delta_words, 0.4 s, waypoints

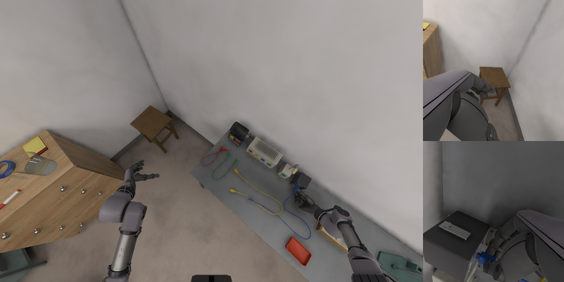R 515 893 88, -49 5 87, 9 100 0, 6, tips 14 35 124, 21 56 125, 5 55 125, -12 43 55, -28 40 50. L -299 666 160, 53 67 52, 80 -21 -56, 96, tips 15 12 123, 26 -105 124, 5 -106 125, -16 -106 122, -40 -102 103. Base. Head 0 65. Camera 938, 0 91 42, 100 0 0

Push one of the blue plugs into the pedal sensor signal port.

R right 6 up 4 away 10 tipaway 0 close 6t505535482i498481491m500483490r500500500l500500500 L right 1 away 1 tipaway 0t500500500m500500500 B500500500 E500500
